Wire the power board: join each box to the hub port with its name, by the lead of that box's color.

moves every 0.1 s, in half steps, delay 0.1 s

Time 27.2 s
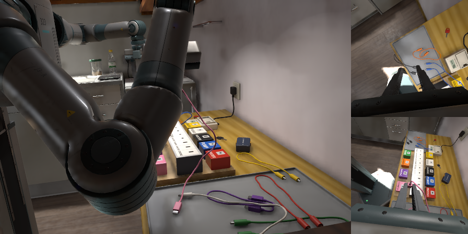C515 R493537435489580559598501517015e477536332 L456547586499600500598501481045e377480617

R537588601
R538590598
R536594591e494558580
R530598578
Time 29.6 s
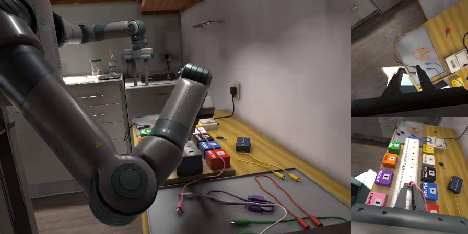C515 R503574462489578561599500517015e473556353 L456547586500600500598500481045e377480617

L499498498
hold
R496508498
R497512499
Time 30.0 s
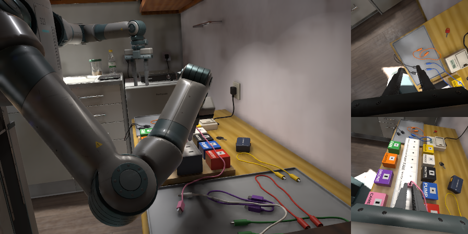C515 R504574462489578561599500517015e473556353 L456547586500600500598501481045e377480617

R497516499
hold
hold
R499504498
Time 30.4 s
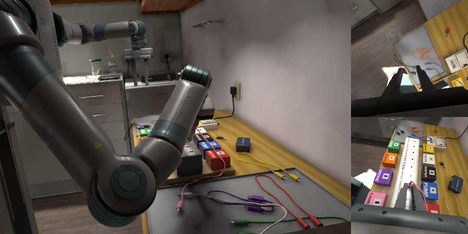C515 R504575462490578561599500517015e472557353 L456547586500600500598500481045e377480617

R499498498
R497496499
hold
hold
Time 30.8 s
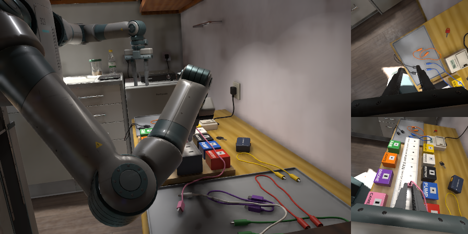C515 R504575462489579561599500517015e473556353 L456547586499600500598501481045e377480617

hold
hold
hold
R499496498502500499513
hold
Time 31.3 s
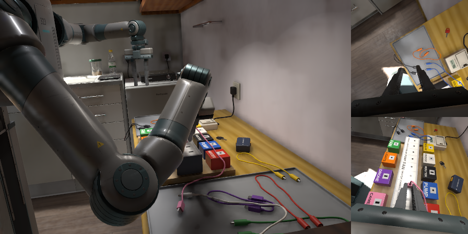C515 R504575462490579560599500517015e473556354 L456547586499600500598501481045e377480617

R498498497
hold
hold
hold
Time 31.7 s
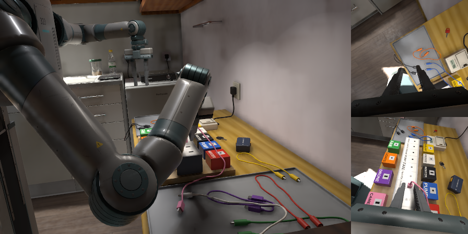C515 R503574462490579561599500517028e473556353 L456547586500600500598500481045e377480617

R503476482
R505452465
R508428447
R508418439
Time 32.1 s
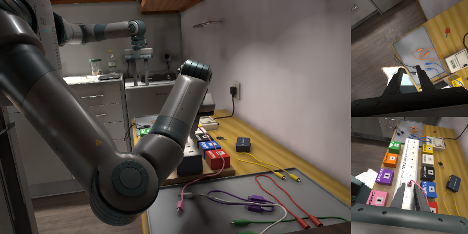C515 R504570459490579561599500517028e473555352 L456547586499600500598501481045e377480617

R509406441496500500500e535450472
R506402443488502503500
R499416440470506504500e568420497
R492440428452510505500e581390491
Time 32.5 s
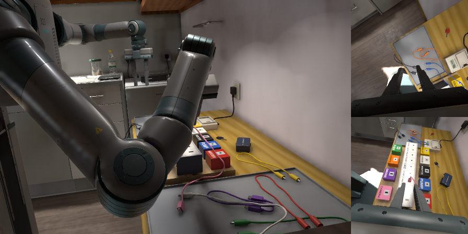C515 R505556450490581558599501516028e478547346 L456547586499600500598501481045e377480617

R486476410438514505500e577372480
R483504394430518504500e564370471
R480522381429520503500e550378470
R478528378430520500500e541390478
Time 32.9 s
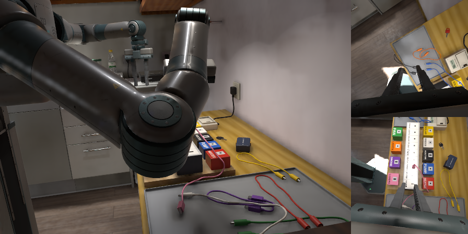C515 R503552436491595529600507507028e490529344 L456547586499600500598501481045e377480617

R478530378429520498500e538396489
R478530378428520496500e535406500
R479532380429520494500e533416513
R480536384429520491505e532428518
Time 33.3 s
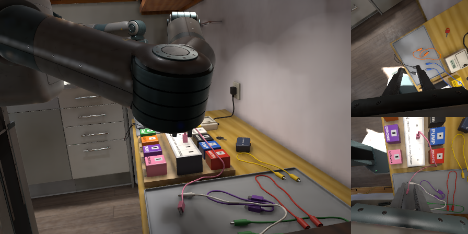C515 R500557417494599491600506492028e496512341 L456547586499600500598501481045e377480617

R481552395430520488500e536438537
R484570407430520488508e540454560
R486594427432518487500e547470591
R490610445438516486505e548486611
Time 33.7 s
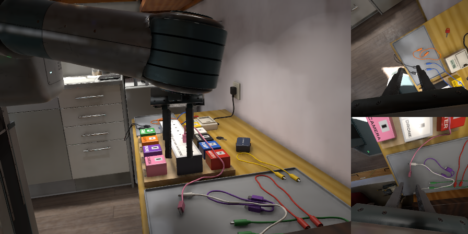C515 R497567400496589454598494481041e502501345 L456547586499600500598501481045e377480617

R494608466450510486500e543498619
R496592481463508489500e535498609
R498560489477504493500e523498577
R499530494
